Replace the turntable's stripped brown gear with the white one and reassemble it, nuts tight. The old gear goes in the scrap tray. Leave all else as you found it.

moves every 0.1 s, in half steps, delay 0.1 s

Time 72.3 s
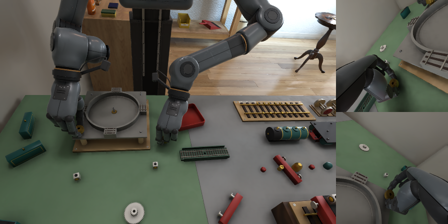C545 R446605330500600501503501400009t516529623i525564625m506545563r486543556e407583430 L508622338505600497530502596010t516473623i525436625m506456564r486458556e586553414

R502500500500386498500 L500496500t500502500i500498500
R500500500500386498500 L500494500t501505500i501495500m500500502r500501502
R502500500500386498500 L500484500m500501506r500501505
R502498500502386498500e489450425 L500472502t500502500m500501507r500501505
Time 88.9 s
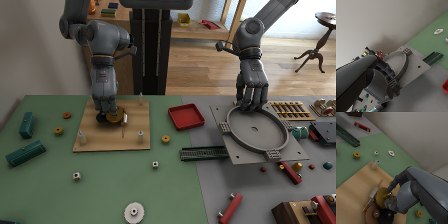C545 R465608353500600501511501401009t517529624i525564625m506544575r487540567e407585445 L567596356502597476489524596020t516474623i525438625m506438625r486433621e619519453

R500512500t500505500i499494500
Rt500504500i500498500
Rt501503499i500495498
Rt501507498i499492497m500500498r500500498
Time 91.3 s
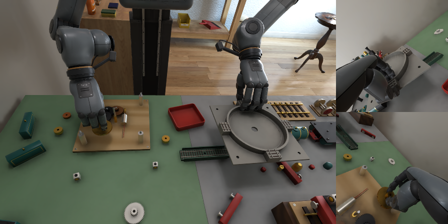C545 R461606335500600501537501407002t516533623i524558625m506545564r487542557e405582430 L567596356503597476489524596020t516474623i525438625m506438625r486433621e619519453

R498548502
R498532502
R498520502
R500512502
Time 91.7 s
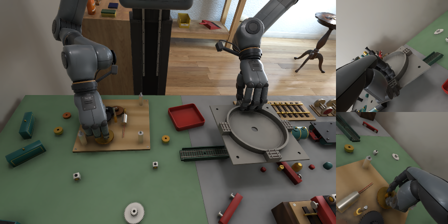C545 R461616335500600500537500407002t516533623i524558625m506545564r487542557e406583433 L567596356503597476489524596020t516474623i525438625m506438625r486433621e619519453

hold
hold
hold
R500500500t502505499i500494498
Rt500501500i500499500
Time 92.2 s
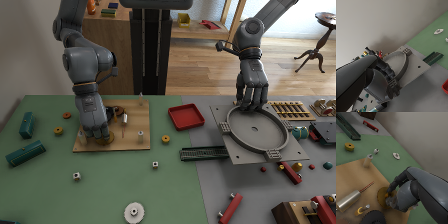C545 R461617335500600500537500407002t516533623i524558625m506545564r487542557e406583433 L567596356502597476489524596020t516474623i525438625m506438625r486433621e619519453

Rt500499500i500501500
R500498502t500499500i500502500
Rt500498500i500502500
Rt500497500i500503500
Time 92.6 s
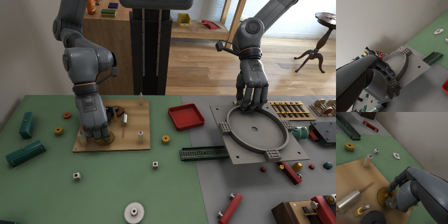C545 R461617335500600500537500407005t516531624i525560625m506545564r487542557e406584433 L567596356502597476489524596020t516474623i525438625m506438625r486433621e619519453

Rt501495500i501506500m500499504r500499504
Rt501497500i501505500m500499507r500499505
Rm500499507r500499505
Rm500500506r500499506
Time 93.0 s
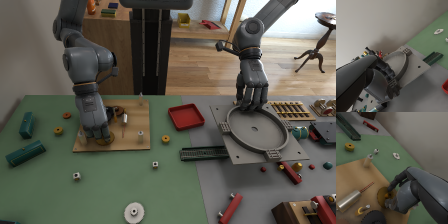C545 R461617335500600500537500407011t516527624i525565625m506544567r487541560e406584433 L567596356502597476489524596020t516474623i525438625m506438625r486433621e619519453

R500498500i500500499m500500504r500499505
R500496500m500500503
R500488500r500500502
R498474500
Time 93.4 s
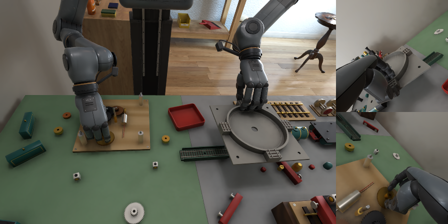C545 R461617335500600500537500407011t516527624i525566625m506543574r487540566e406583433 L567596356502597476489524596020t516474623i525438625m506438625r486433621e619519453

R498454500
R500432500m500500501
R499434510500494500500t500502500
R496454524500486500500t501506499i500496499m500500499r500500499
